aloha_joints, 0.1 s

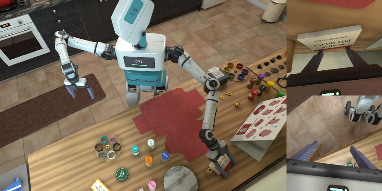R joints -8 114 19 119 -65 87 -146, 347 -371 199, 0 0 -100, 0 100 0, 128. L joints 72 50 -91 60 -148 58 -92, 663 593 23, 48 62 -62, -79 61 0, 88. Torso joints 296. Base. Camera 1021 214 1166, -59 -14 -80, -14 99 -7
[1.264, 0.870, -1.580, 1.045, -2.589, 1.013, -1.605, 0.69, -0.146, 1.987, 0.325, 2.073, -1.133, 1.510, -2.553, 1.00, 0.296, 0.000, 0.000, 0.000]

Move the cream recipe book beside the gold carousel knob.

[1.267, 0.855, -1.573, 1.077, -2.588, 1.123, -1.534, 0.69, -0.146, 1.987, 0.325, 2.074, -1.133, 1.510, -2.553, 1.00, 0.296, 0.000, 0.000, 0.000]
